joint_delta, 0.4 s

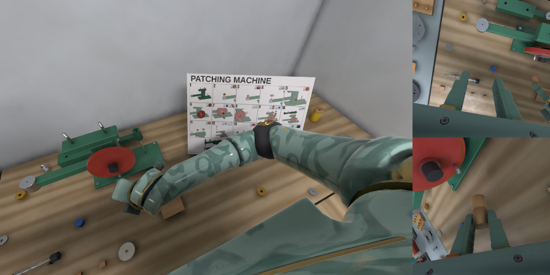R joints 56 14 -91 109 41 -80 156, 386 94 85, 45 44 -77, -39 -68 -62, 21. L joints 96 71 -77 119 126 -115 85, 433 339 322, 21 0 -98, 0 -100 0, 36. Torso joints 373. Base. Head -26 52. Camera 121 -33 602, 55 -27 -79, -44 -90 0

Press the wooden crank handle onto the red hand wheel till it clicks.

R410442477417214423433479 B500500500
